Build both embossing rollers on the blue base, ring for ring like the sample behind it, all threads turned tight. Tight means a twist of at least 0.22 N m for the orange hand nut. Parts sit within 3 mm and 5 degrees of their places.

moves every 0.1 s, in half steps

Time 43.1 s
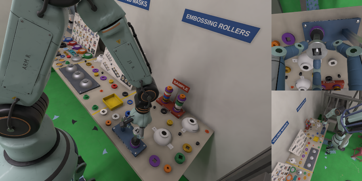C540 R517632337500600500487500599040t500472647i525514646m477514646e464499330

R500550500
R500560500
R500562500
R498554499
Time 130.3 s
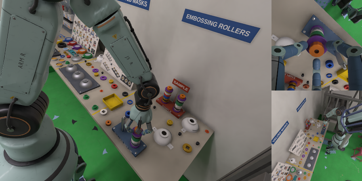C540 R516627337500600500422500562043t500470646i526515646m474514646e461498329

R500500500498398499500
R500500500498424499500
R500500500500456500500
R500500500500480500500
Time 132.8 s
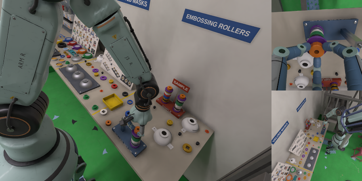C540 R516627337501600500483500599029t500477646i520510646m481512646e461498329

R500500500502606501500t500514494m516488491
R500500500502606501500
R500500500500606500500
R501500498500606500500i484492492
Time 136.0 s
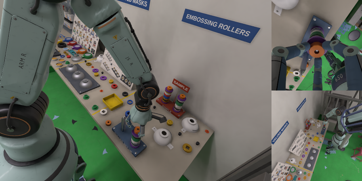C540 R516628337500600500424500435033t500475646i522509646m481515646e461498329

Rt500485500i514511500m485506500
Ri511508501
Rm493502500
hold
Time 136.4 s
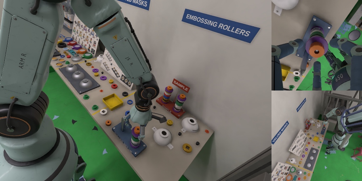C540 R516628337500600500423500436062t500461646i534519647m467520646e461498329

Ri500501500
R500482500
R500460500500498500500
R489456524500484500500
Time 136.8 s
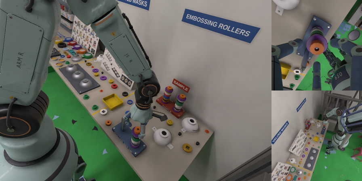C540 R516625337500600500424500436063t500460646i534520647m466520646e458496328

R474464557500468500500
R463480581500454500500
R457492594500444500500
R455498597500440500500
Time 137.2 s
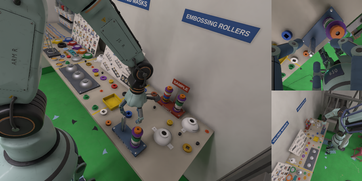C540 R509618353501600500449500414063t500460646i534520647m466520646e451494331

R455500597502440501500
R455500597502440501500
R456500600502440501500
R456502600502440501500
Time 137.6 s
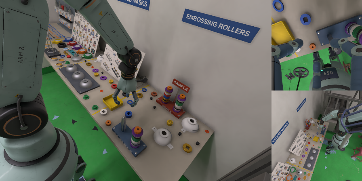C540 R500618371501600500486500401063t500460646i534520647m466520646e449495336

R455502597501440503500
R455500597502440501500
R454500599502440501500
R455502597502440501500
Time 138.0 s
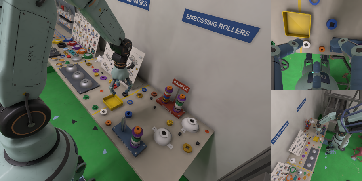C540 R489618395501600500536499407063t500460646i534520647m466520646e448497345

R457502598500440500500
R456500600500440500500
R456500600502440501500
R456502596502442501500
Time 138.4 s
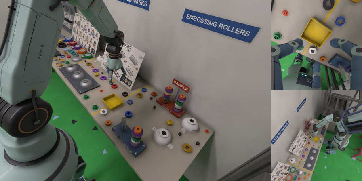C540 R479618417501600499574499433063t500460646i534520647m466520646e448501356

R456502596502442501500
R454500599502440501500
R457500598502440501500
R457502598500440500500
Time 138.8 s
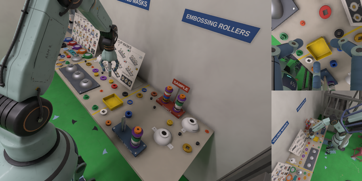C540 R469618438500600500596500472063t500460646i534520647m466520646e446508368

R455506597500440500500
R457514594502442501500
R458522592502442501500
R460538586502442501500
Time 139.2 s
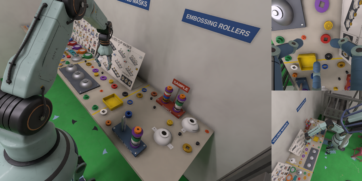C540 R459621459500600499599500517063t500460646i534520647m466520646e443520383

R462556583503440499500
R469572568501442498500
R478586552500442500500
R483596537502442501500
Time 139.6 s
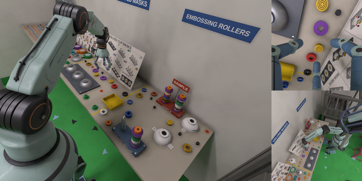C540 R451636474500600499581501558063t500460646i534520647m466520646e441538396

R489600524503442499500
R494588513503456499500
R499568504502478501500
R503540499500492500500
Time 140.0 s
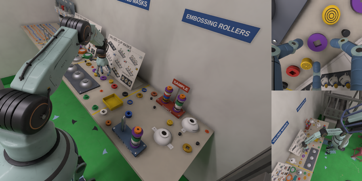C540 R450655478500600500559500581063t500460646i534520647m466520646e440550402

R501516498
hold
hold
R502514504
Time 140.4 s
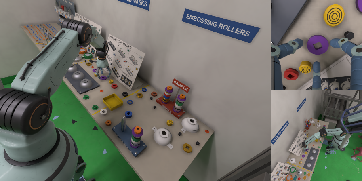C540 R450657477500600500558500581063t500460646i534520647m466520646e440552402

R504528508502500501500
R504522505
hold
hold
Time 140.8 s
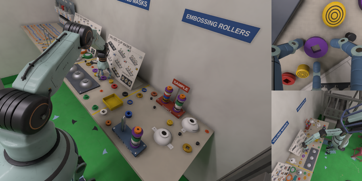C540 R451661478500600500558500581063t500460646i534520647m466520646e441555403

Rt500505500i496498500m504498500
hold
Ri496497500
Rt500504500i496497500m503498500
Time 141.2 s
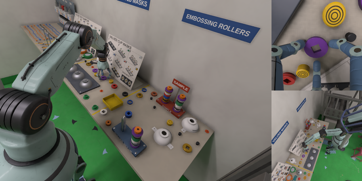C540 R451661478500600500558500581055t500465646i531518647m469518646e441555403

Rt500504500i496497500m503498500
Rt500504500i496498500m503498500
Rt500504500i496498500m503498500
R500502500t500504500i496498500m503498500
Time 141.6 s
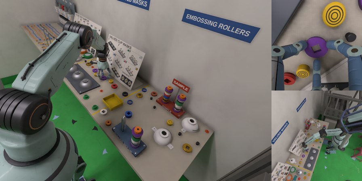C540 R451661478500600500558500581046t500469646i527515647m472516646e441555403

Rt500504500i496498500m503498500
Rt500504500i496498500m503498500
Rt500504500i495497500m503498501
R500502500t500504500i495497500m503498501
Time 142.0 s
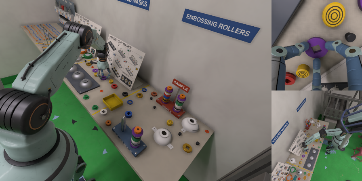C540 R450661479499600501558500581038t500474646i524514647m476514647e441555403

Rt500504500i500500499m504498500
Rt500499500i500500499m505497500
Rt500503499i494496498m505497498
Rt500508496i487493495m511493495
Rt500514495i481489492m516490492
Rt500515494i480489491m518490491
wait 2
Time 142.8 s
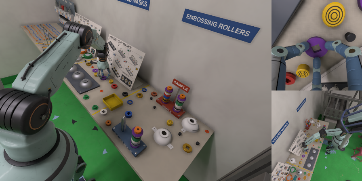C540 R450661479500600500558500581037t500474647i524514647m477513647e441555403

R498478499
R499450497
R501422496500498500500
R504404491500494500500
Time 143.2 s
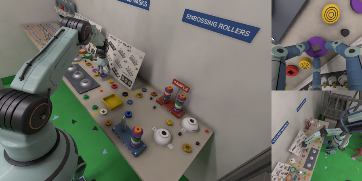C540 R450651478500600501558500582037t500474647i524514647m477513647e441548401

R508398481500492500500
R514402468500492500500
R520412451498492499500
R525422437498490499500
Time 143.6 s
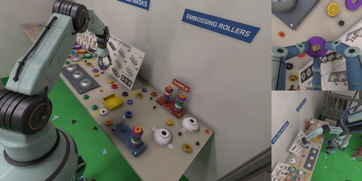C540 R453630471500600501553499585037t500474647i524514647m477513647e441531392

R530438422497490501500
R535456411497492501500
R537472404500492500500
R538484403500490500500
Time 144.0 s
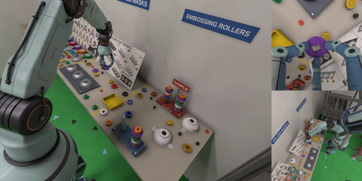C540 R461619453500600501547499589037t500474647i524514647m477513647e444515377

R539494401497490501500
R539498401497490501500
R538500403498492499500
R538500403498492499500
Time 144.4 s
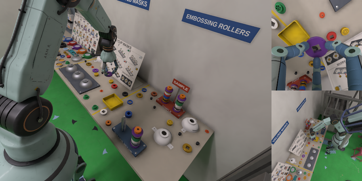C540 R468618434499600501540499591037t500474647i524514647m477513647e446505363

R538500403498492499500
R539500401498490499500
R536500402498490499500
R536500402497492501500
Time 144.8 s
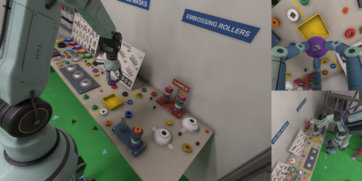C540 R477619412500600501534499594037t500474647i524514647m477513647e447499351

R539500401497492501500
R539500401498492499500
R538498403498492499500
R538498403497490498500
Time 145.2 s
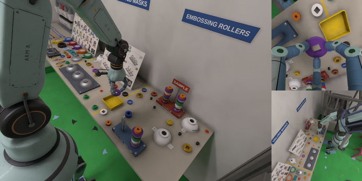C540 R486618388499600501527499596037t500474647i524514647m477513647e446495340

R541500402497490498500
R539500401498492499500
R538502403498492499500
R535506411498492499500
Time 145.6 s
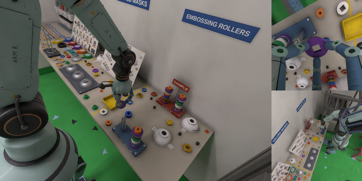C540 R495619366500600501520499598037t500474647i524514647m477513647e445493332

R529516431497494501500
R520522456497496501500
R510516481498496499500
hold
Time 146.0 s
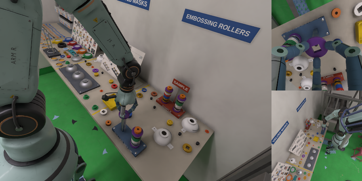C540 R499622356499600501517499599037t500474647i524514647m477513647e448493331

R498500499498500499500
R500500500
hold
hold
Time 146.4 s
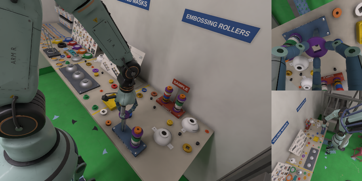C540 R499622356500600500516500599037t500474647i524514647m477513647e448493331

hold
R500510500
R499520502500502500500
R499526502
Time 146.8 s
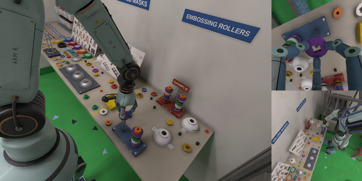C540 R499625356500600500517500599037t500474647i524514647m477513647e450494332

R500524500
R500526500
R500530500
R500546500
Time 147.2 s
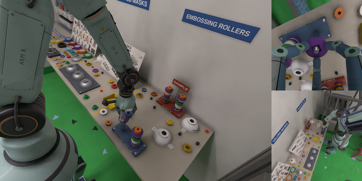C540 R499631356500600500517500598037t500474647i524514647m477514647e454496335

R500562500
R500570500
R498570499
R498558499
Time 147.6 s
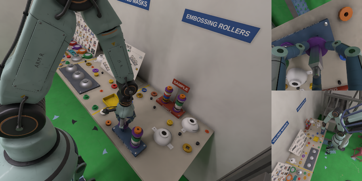C540 R500643356500600500517500598037t500474647i524514647m477514647e466503341

R498546499
R500526500
hold
hold
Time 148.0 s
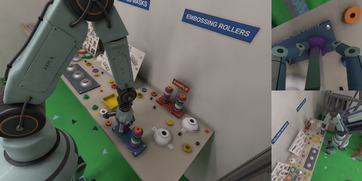C540 R499652356500600500517500598037t500474647i524514647m477514647e472507344

hold
Rt500512495i483490492m515491492
Rt500503498i493496496m505496496
Rt500492500i505502499m494503499
Rt500488500i509505499m490505500
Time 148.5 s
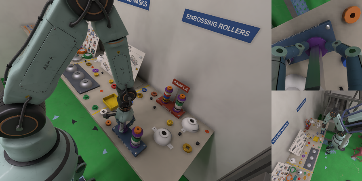C540 R500652356500600500517500598038t500473646i524514646m476514646e471507344

Rt500488501i511506501m489506501
Rt500494500i507504500m493504500
Rm498502500
hold
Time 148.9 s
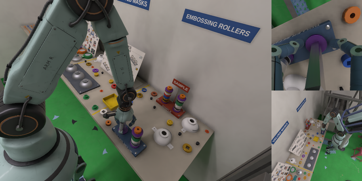C540 R499652356500600500517500598060t500462647i533519647m467519646e471507344

R500488500
R500466500
R498438499
R500414500
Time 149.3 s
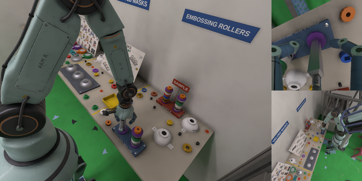C540 R499646356500600500517500598060t500462646i533519646m467519646e465503341

R504404512500498500500
R509406530
R518426553499498502500
R528454578499498502500
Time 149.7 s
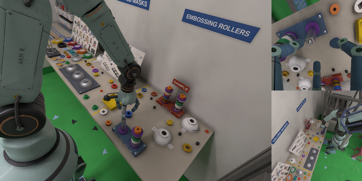C540 R501625362500600500516500599060t500462646i533519646m467519646e452495335

R534478597500498500500
R535494600502498501500
R535498600502496501500
R535500600
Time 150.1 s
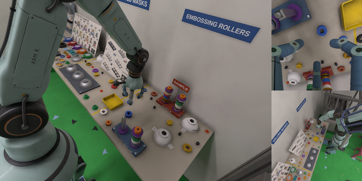C540 R508621383500600499514501599060t500462646i533519646m467519646e458500344

R534502601501498498500
R534502601501498498500
R537504601503498499500
R535510600503498499500
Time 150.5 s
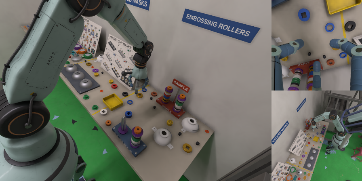C540 R516622406500600499513501599060t500462646i533519646m467519646e465509356

R533522596
R532538593501496498500
R530558582
R524574566503498499500
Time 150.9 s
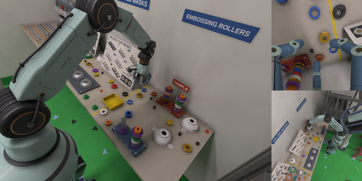C540 R522630426500600499511501599060t500462646i533519646m467519646e472524369

R517588547503498499500
R512598532
R508590517501498498500
R503572507
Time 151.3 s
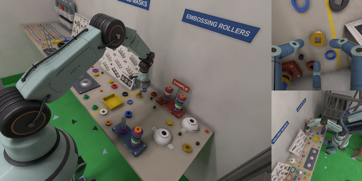C540 R525647433500600499510501600060t500462646i533519646m467519646e478539378

R500546500
R498520499
hold
hold
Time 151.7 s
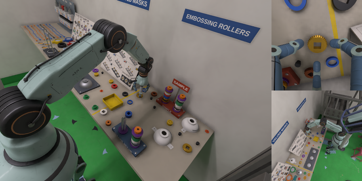C540 R525656434500600500509500600060t500462646i533519646m467519646e479543379

hold
R502514501
R502526504
R501530503501500503500
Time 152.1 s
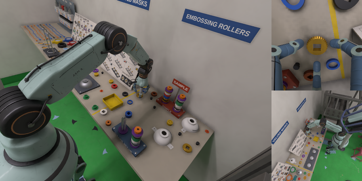C540 R525659434500600500509500600060t500462646i533519646m467519646e480545380

R499526502
R500514500
hold
hold
hold
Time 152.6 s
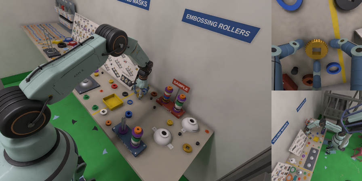C540 R525662434499600500509500600060t500462646i533519646m467519646e480547381

Rt500505500i496498500m504497500
hold
hold
Rt500505500i497498500m504498500
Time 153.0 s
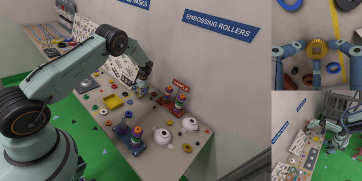C540 R525662434499600500509500600051t500467646i530517646m471517646e480547381

Ri497498500m504498500
Rt500499500i497498500
Rt500498500i501500500m501499500
Rt500505498i495497498m505497498
Rt500512497i488494496m512493496
Rt500515495i483491494m516491493
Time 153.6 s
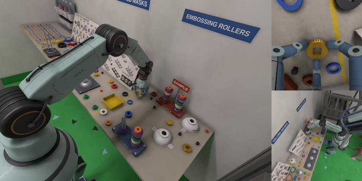C540 R525662434499600500509500600046t500469646i528516646m474515646e480547381

R500496500t500513496
R500474500
R500448500m516491494
R498418496501496498500
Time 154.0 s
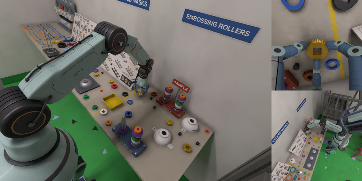C540 R525656434499600500509500600044t500470646i527516646m474515646e479544379

R496398488500492500500
R492394473500490500500
R485402457500490500500
R479412438498490499500
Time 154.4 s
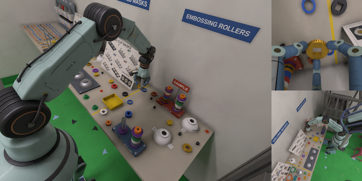C540 R523634429500600501502499600044t500470646i527516646m474515646e474527371

R472430422497490501500
R470450408499490502500
R468468400499490502500
R466484396497490501500
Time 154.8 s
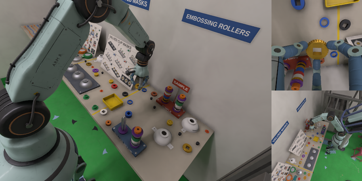C540 R518623412500600501495499600044t500470646i527516646m474515646e466511358

R464494395498490499500
R462498394500490500500
R464498395499490502500
R467500394497490501500
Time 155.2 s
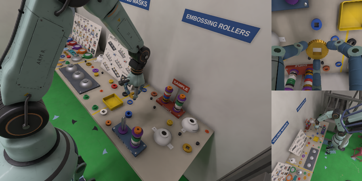C540 R509622386500600501487499599044t500470646i527516646m474515646e459501345

R465500393497490501500
R463500396497490501500
R465502400497490501500i485490494m516492494
R474506420497492501500
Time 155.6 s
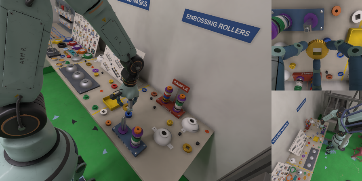C540 R502622363500600501479499598044t500470646i527516646m475515646e451495334

R483510446
R492508473498498499500
hold
hold
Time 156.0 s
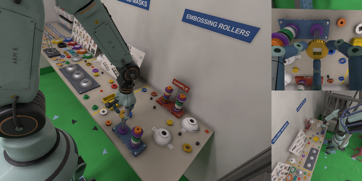C540 R499624356501600500477500597044t500470646i527515646m475515646e449494332

R502498501499500502500
Ri484492494
hold
R498502499
